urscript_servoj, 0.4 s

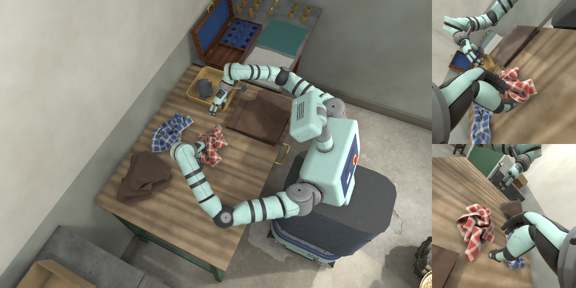R joints 102 46 -42 78 125 -90 4, 642 -33 943, 4 14 -99, 26 95 15, 49, tips 12 8 104, 18 71 105, 3 70 105. L joints 98 67 -41 78 154 -114 -10, 603 213 945, 0 0 -100, -1 100 0, 25, tips 13 -21 104, 18 -58 105, 4 -59 105. Torso joints 75. Base. Camera 200 730 2148, 27 -43 -86, -89 -45 -5
servoj([1.7774, 0.8084, -0.7302, 1.3547, 2.1875, -1.5651, 0.0746]) # right
rq_move(99) # right
set_thumb([0.012, 0.008, 0.104]) # right
set_index([0.018, 0.071, 0.105]) # right
set_middle([0.003, 0.070, 0.105]) # right
servoj([1.7018, 1.1669, -0.7141, 1.3682, 2.6916, -1.9914, -0.1764]) # left
rq_move(176) # left
set_thumb([0.013, -0.021, 0.104]) # left
set_index([0.018, -0.058, 0.105]) # left
set_middle([0.004, -0.059, 0.105]) # left
set_torso([0.075])
set_base([0.000, 0.000, 0.0000])

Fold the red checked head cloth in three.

servoj([1.5888, 0.7128, -0.6252, 1.3671, 2.0336, -1.3021, -0.1253]) # right
rq_move(96) # right
set_thumb([0.013, 0.008, 0.104]) # right
servoj([1.5607, 1.1931, -0.6693, 1.4936, 2.6767, -1.9421, -0.2764]) # left
rq_move(171) # left
set_thumb([0.013, -0.020, 0.104]) # left
set_index([0.018, -0.059, 0.105]) # left
set_middle([0.004, -0.060, 0.105]) # left
